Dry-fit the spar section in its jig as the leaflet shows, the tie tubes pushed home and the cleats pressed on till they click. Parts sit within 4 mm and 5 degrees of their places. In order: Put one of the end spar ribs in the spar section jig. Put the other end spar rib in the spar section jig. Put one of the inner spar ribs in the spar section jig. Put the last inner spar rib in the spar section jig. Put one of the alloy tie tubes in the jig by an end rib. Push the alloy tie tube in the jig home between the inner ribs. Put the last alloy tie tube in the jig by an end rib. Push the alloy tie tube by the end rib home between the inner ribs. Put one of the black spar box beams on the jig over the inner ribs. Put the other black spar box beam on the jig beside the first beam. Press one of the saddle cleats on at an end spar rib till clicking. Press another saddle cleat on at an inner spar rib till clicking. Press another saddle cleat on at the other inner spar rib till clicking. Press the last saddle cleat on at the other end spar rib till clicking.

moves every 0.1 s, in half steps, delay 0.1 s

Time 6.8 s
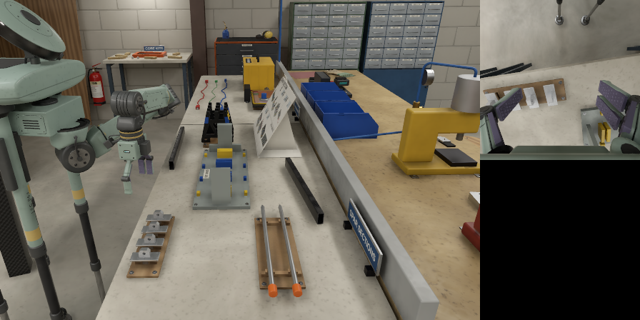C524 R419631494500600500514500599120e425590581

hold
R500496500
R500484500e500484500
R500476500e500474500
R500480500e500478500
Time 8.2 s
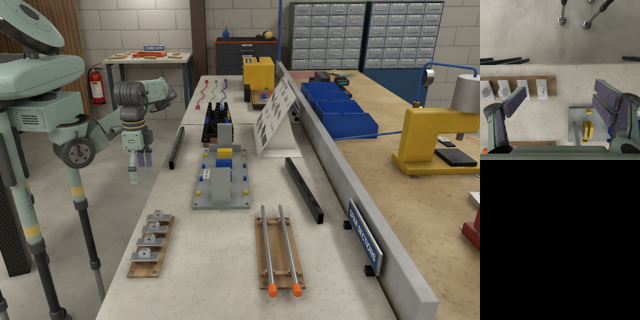C524 R421624504500600500489500599102e415586594

R518476596501430502460e413486574
R521474599501428502460
R519474597500430500460
R519476597502432499460
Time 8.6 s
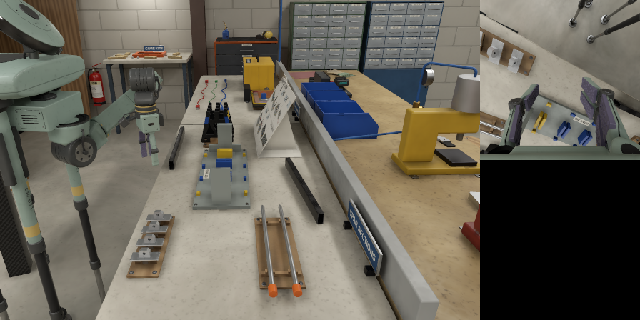C524 R425619525500600499441500581065e396584609

R518478596503432500461
R519480597503430500500e412486532
R519482597500430500500e419490525
R519482597500430500500e435502520
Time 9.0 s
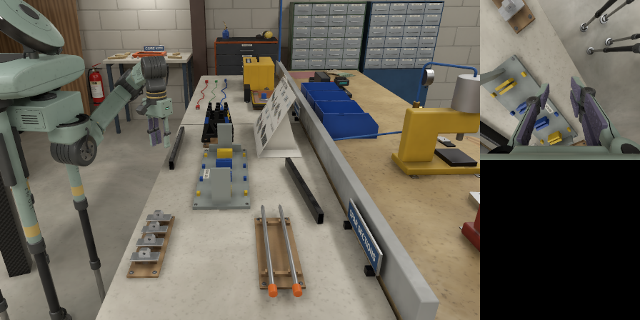C524 R428615543500600499412500547033e382583615

R519484597503430500500
R518486596503432500500e452504513
R518488596503432500500e455502510
R521490596502430499500e460500507
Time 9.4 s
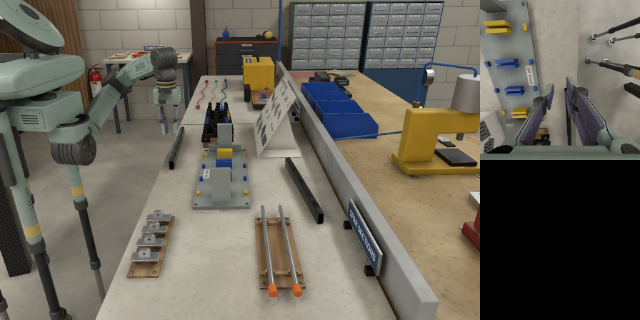C524 R433611566500600499400500491022e367584620

R519490597502430499500e466500505
R519492597500430500500e474502505
R521494596502430499500e482502503
R521494596503432500500e488500501
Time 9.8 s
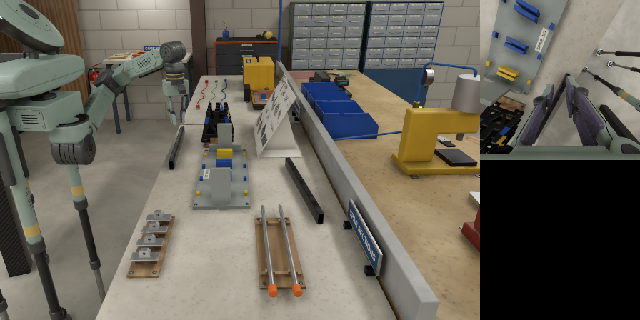C524 R437609587500600499418499442022e361584621

R520494595503432500500e493502500
R518494596502432499500e497500500
R519494597502430499500e503502500
R521492596502432499500e512500499
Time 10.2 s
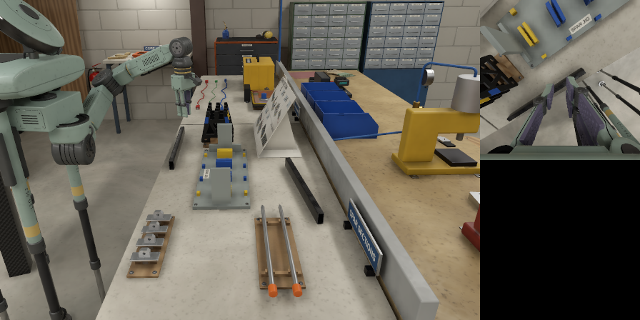C524 R441608605500600499451499413022e360585621

R521494586503438500500e519502499
R517496567503450500500
R512498546502466499500
R507498522502482499500
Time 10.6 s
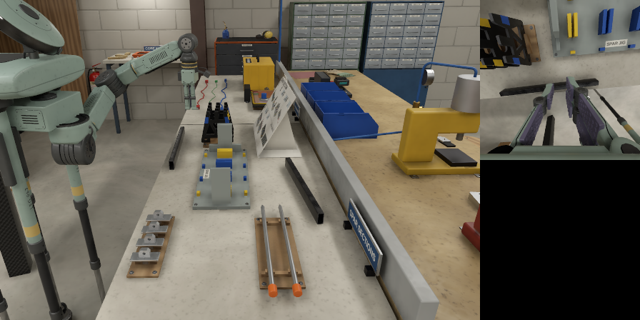C524 R444606624499600499495499400022e363585620

R503500508
hold
hold
hold
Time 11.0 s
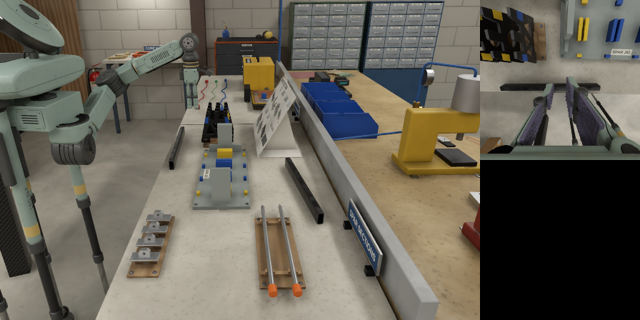C524 R445606627500600500503500400022e364584620

B501504500
B504511500
B506519499
B509526499
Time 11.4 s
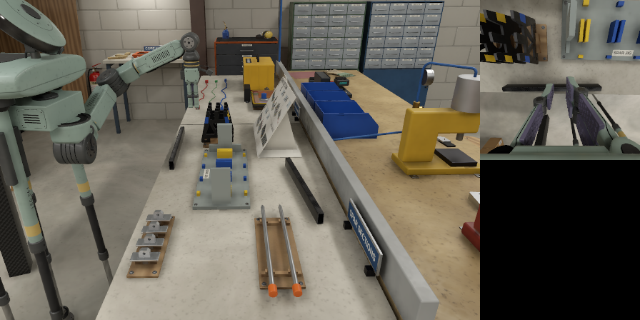C524 R447606630500600500503500400022e366584624

B511533498
B512537498
B513539498
B513539499
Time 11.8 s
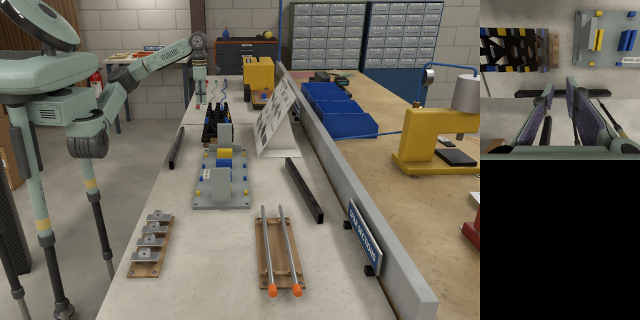C524 R454606642500600500502500400022e371584634

B513539498
B511535498
B510531499
B508526499
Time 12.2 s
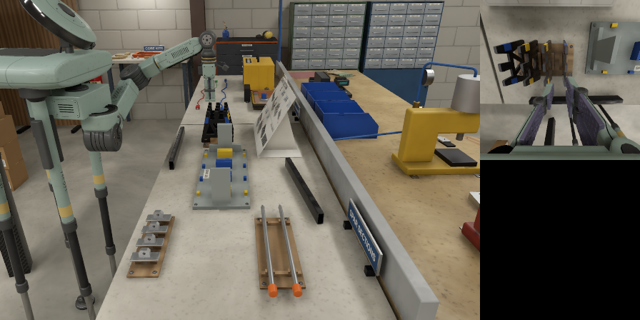C524 R462606656500600500502500400022e379584649

B507520499
B504511499
hold
hold
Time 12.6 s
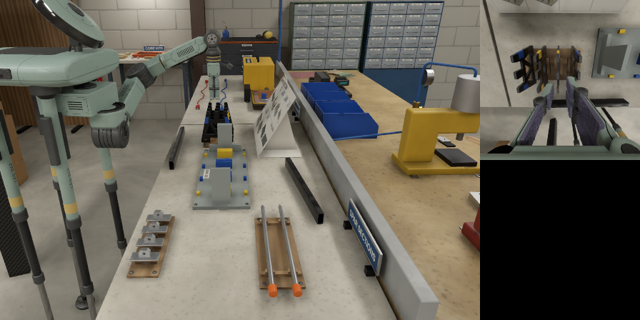C524 R465606663500600500502500400022e384584657

R499498498
hold
hold
R502518503
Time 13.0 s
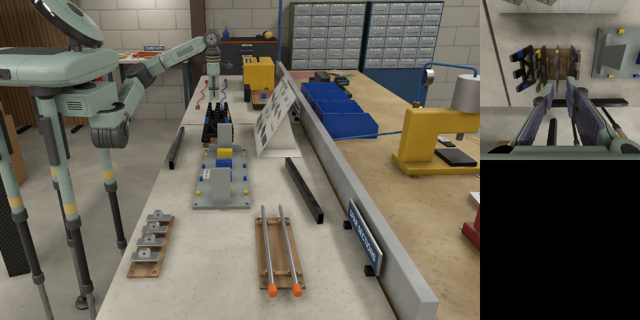C524 R465606662500600500502500400022e384584657

R506536505
R508552507e492518509
R508556507e488504504
R506558505e485506503
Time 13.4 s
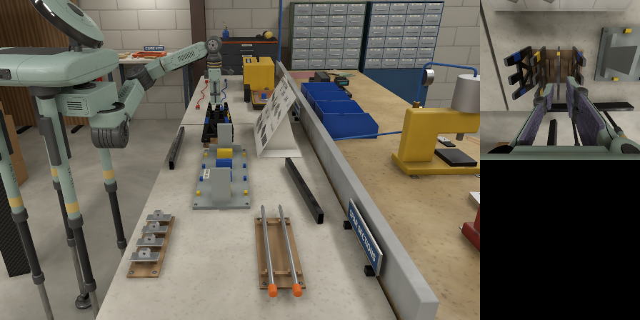C524 R466614663500600500502500400022e383587658

R504556502
R500550500
R500538500
R500520500
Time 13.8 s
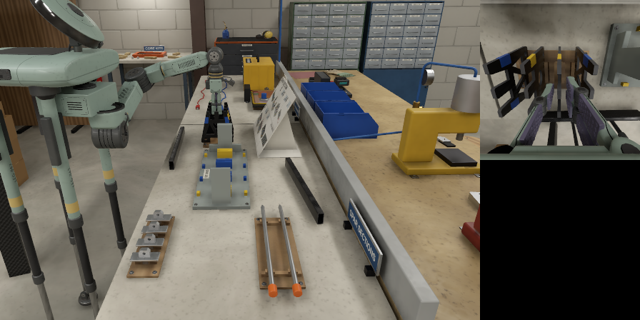C524 R467625664500600500502500400022e381589659

hold
R500500500
R500500500500500500478
hold
hold
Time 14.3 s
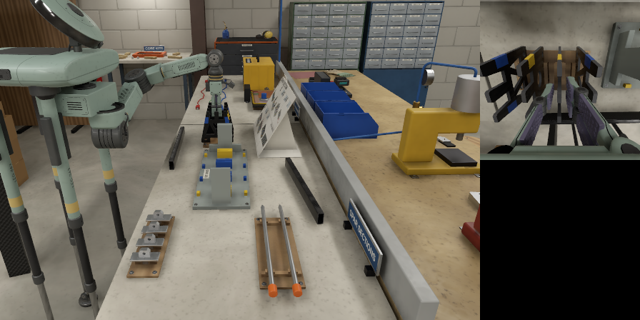C524 R467627664500600500502500400022e380591660

hold
hold
hold
hold
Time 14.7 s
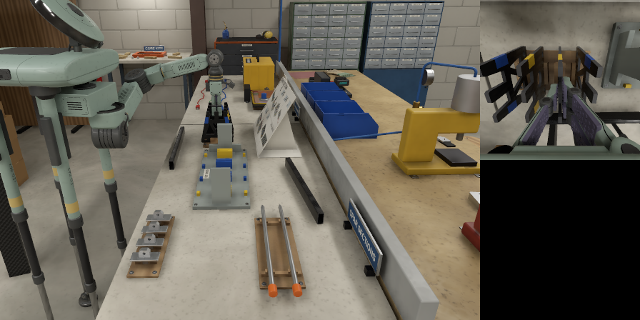C524 R467627664500600500502500400006e380591660

hold
hold
hold
R500480500
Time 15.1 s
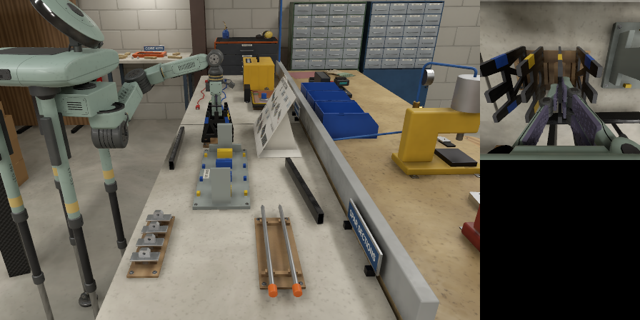C524 R467627664500600500502500400005e380591660

R500456500
R501428494
R499408488e519470486
R496396481501500494500e517482490
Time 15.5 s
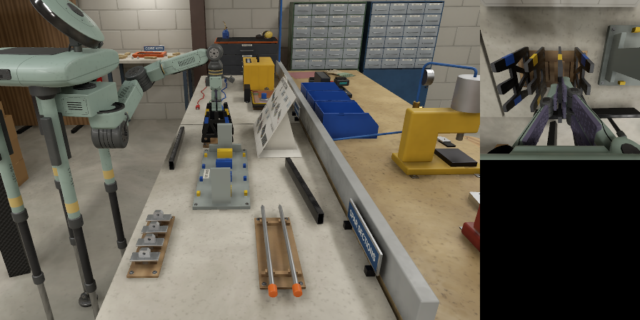C524 R467619663500600500502500400005e382587658

R489398478501500487500e504490495
R475400479501500477500e476496501
R465408479500500470500e451498504
R464422474499500468500
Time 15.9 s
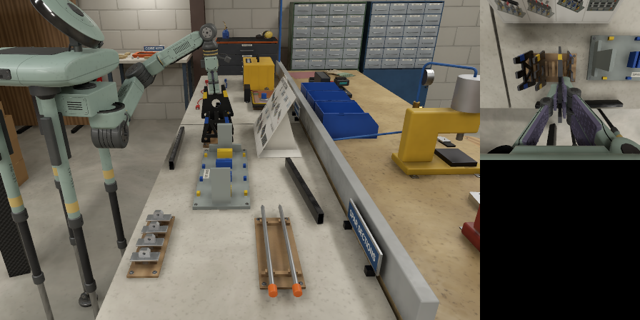C524 R463595658513599501502500400005e379584657

R471432464496500471500
R486460451493500483500
R501486437492502496500
R515508419491502504500
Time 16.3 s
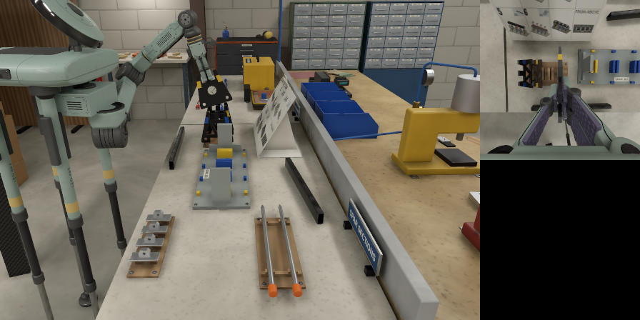C524 R458583650529596497502497400005e373583657

R521516403492502509500e539500499
R521520397493502510500e549500496
R524522393494502512500e561502495
R523522396495500511500e566500491
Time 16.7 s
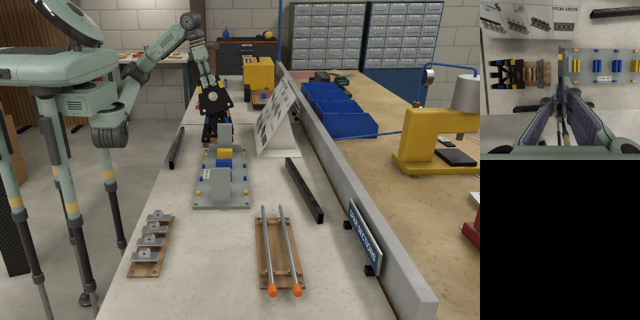C524 R462586632524597493501492400005e379583657

R524524398497500512500e568500488
R524526398499502513500e574500483
R523528396499502513500e575496477
R521526397501500512500
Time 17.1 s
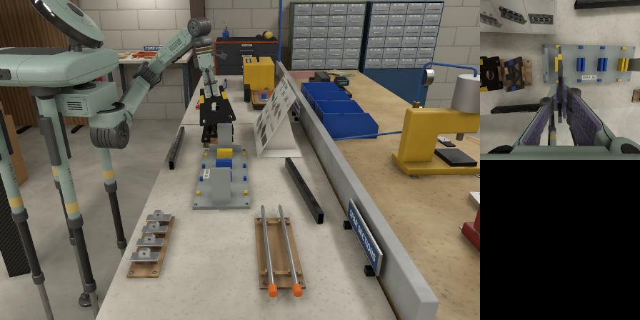C524 R468592607514599491501491400005e398582652

R521526397503500510500
R520526399504500509500
R520526399506500508500e570484454
R518524400506500505500e572488450
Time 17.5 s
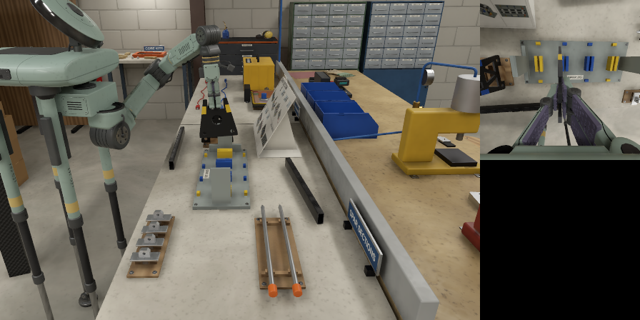C524 R472597588506600493501493400005e408578646

R518524395506500505500
R516524397504500505500
R514524398504500505500e560488436
R512524395e574510436
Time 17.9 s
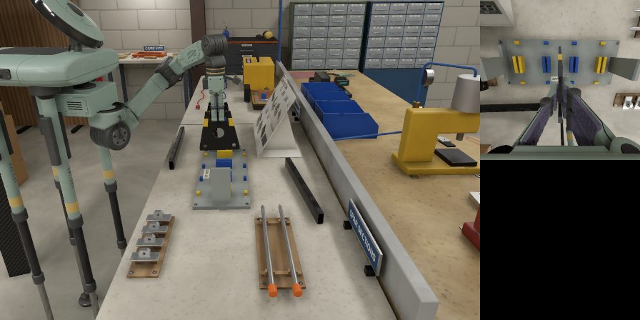C524 R475603566501600498502498400005e423574634

R511524393503500500500e570514434
R510526396
R510524396
R509522407e544508435
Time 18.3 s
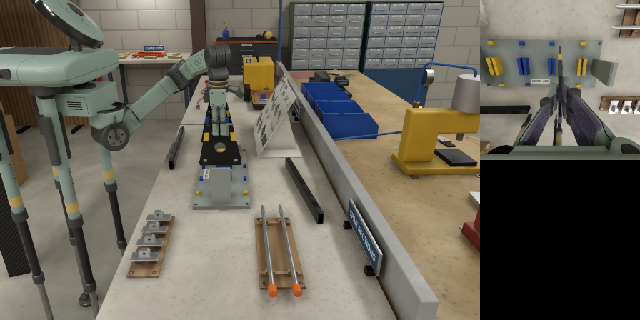C524 R478609541499600501502501400005e439575615

R508522422e547528443
R506526451e535532467
R503524478
R500518493
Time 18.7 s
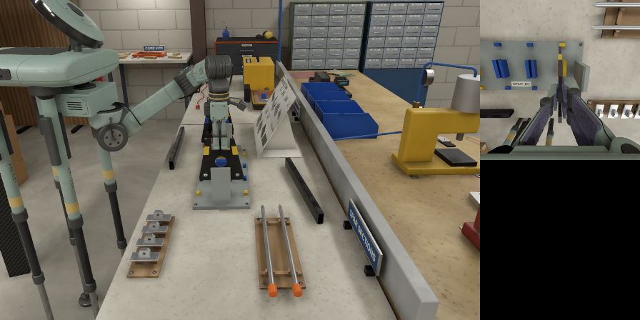C524 R479614527500600501502501400005e446579607

R499508498
hold
hold
hold
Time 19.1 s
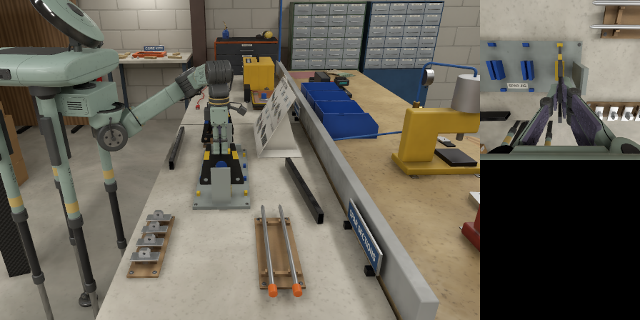C524 R479616526500600500502500400005e447580606

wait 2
R498508501499502498500
R500514503497502500500
R500518503
R500520500
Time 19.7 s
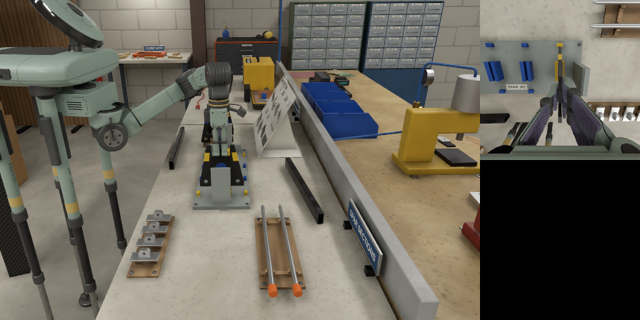C524 R479619527500600499501499400005e447582608

R500524500
R500530500
R500530500
R500526500
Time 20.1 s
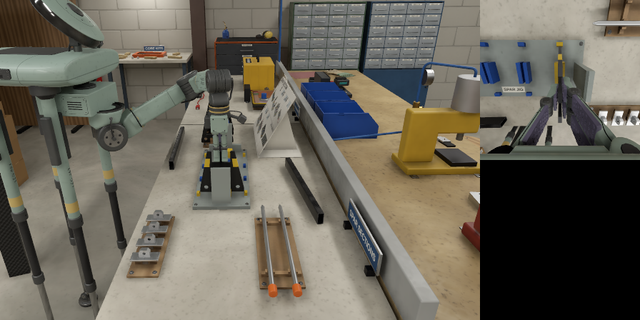C524 R479624526500600499501499400005e447583609

R498514501
hold
R500502500
hold
R500502500500500500510
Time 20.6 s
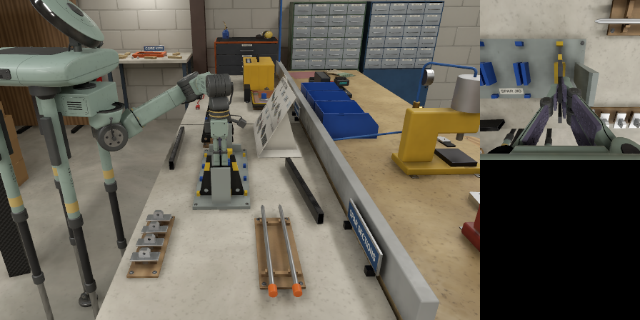C524 R479627527500600499501499400005e448585610

hold
hold
hold
R500496500
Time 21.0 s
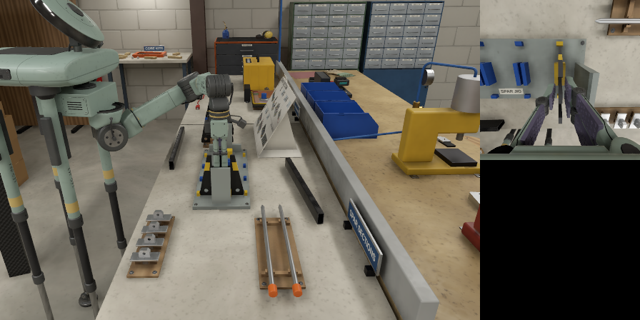C524 R479627527500600499501499400016e448585610

R500478500
R500458500
R499444508
R498442524500500500506
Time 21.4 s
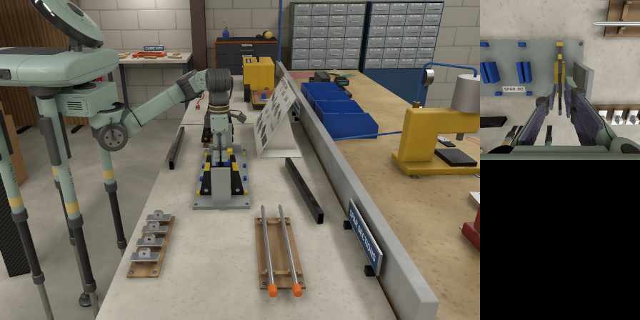C524 R479619527500600499501499400016e446582609

R497458554
R493480582
R492496600
R490500611e456522582
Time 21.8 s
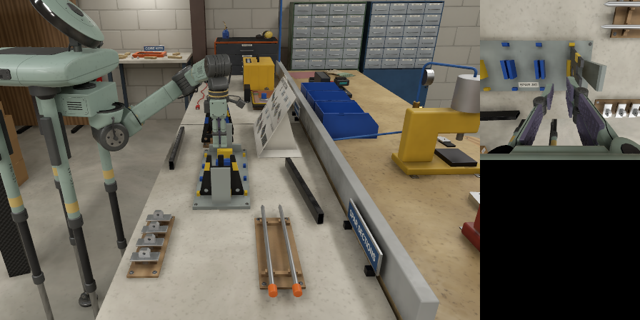C524 R478614540501600499501499400022e442580616

R490500611e455528578
R491500613
R491500613
R490502614e425496563
